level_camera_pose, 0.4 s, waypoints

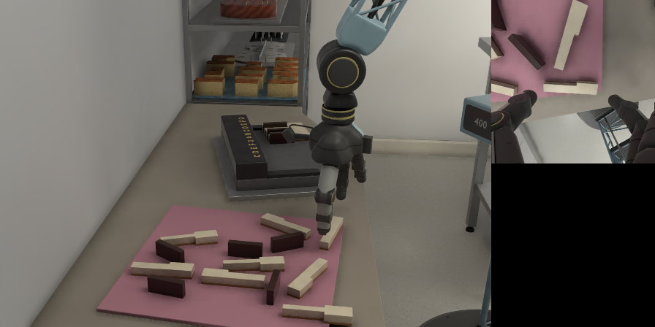R 167 534 1062, 1 100 3, 36 -3 93, 117, tips 0 -71 176, 30 125 157, 0 69 178, -30 123 159. Base. Camera 610, 0 39 92, 100 0 0
R542634516501600503536497593117t500500500i500500500m500500500r500500500 B500500500

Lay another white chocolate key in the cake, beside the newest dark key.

R542644515501600503536497593117r500502498
